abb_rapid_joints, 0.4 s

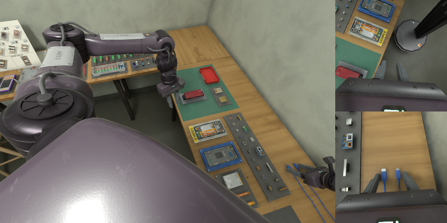R joints 60 36 -107 30 -26 37 50, 605 -370 836, 29 41 -86, 81 -58 0, 62. L joints 71 64 -85 97 -74 11 12, 434 268 1014, -12 -34 -93, -95 33 0, 28. Torso joints 889. Base. Camera 110 43 1585, 40 33 -85, 63 -78 0
T_ROB_R: MoveAbsJ [59.7,36.0,-106.8,30.0,-26.4,36.9,49.6], vmax, fine, tool0;
T_ROB_R: g_MoveTo 61.8;
T_ROB_L: MoveAbsJ [71.2,64.4,-85.4,96.6,-74.2,11.2,11.9], vmax, fine, tool0;
T_ROB_L: g_MoveTo 28.2;
Set_torso [889.2];
Set_base [0.0,0.0,0.0];

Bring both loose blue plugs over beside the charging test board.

T_ROB_R: MoveAbsJ [59.7,36.1,-106.7,30.2,-26.5,36.8,49.5], vmax, fine, tool0;
T_ROB_R: g_MoveTo 21.8;
Set_base [0.0,0.1,0.0];
